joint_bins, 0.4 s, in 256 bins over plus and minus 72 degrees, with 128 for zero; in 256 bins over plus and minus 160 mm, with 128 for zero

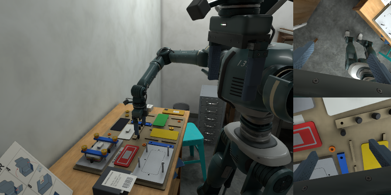R joints 88 55 -115 102 -97 65 -103, 433 -279 94, -1 0 -100, -47 -88 0, 105. L joints 151 60 -110 104 -52 115 -133, 331 301 525, 0 0 -100, 0 -100 0, 110. Torso joints 492. Base. Camera 549 628 649, -16 -91 -39, -98 18 -3

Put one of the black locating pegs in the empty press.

126 128 128 123 130 127 123 119 128 128 128 128 128 128 128 255 128 128 128 128
